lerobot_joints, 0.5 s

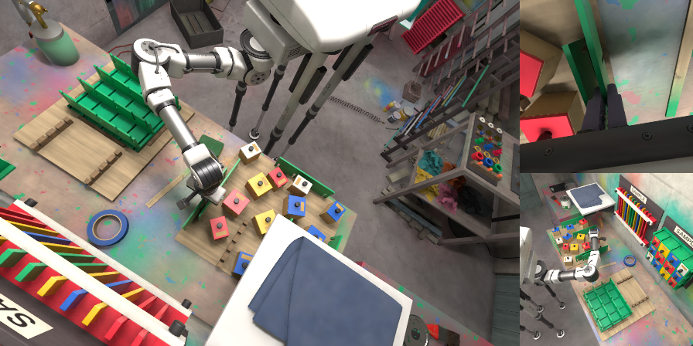R joints 17 106 -90 106 -74 86 66, 624 292 956, 0 0 -100, 38 -93 0, 5. Torso joints 613. Base. Camera 748 466 1753, -38 -16 -91, -78 59 22
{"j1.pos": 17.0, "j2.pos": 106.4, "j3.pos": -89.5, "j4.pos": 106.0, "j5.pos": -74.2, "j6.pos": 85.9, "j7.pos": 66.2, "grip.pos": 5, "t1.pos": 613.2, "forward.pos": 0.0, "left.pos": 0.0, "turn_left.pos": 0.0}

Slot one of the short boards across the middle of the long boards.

{"j1.pos": 17.5, "j2.pos": 108.0, "j3.pos": -87.4, "j4.pos": 105.4, "j5.pos": -72.0, "j6.pos": 87.7, "j7.pos": 65.6, "grip.pos": 0, "t1.pos": 613.1, "forward.pos": 0.1, "left.pos": 0.0, "turn_left.pos": 0.0}
